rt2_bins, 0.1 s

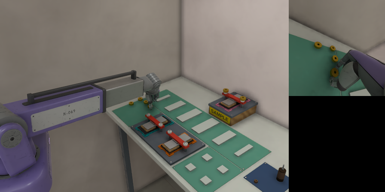R 659 419 16, 0 0 -100, 29 96 0, 12, tips 15 23 122, 16 65 123, 6 37 87, -9 31 79, -18 32 70. Base. Camera 274 -715 766, 26 83 -50, 94 -34 -7

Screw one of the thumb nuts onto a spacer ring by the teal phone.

0 128 128 128 128 128 128 235 128 129 128 128 129 128 128 128 128 128 128 128 128 128 128 128 128 128
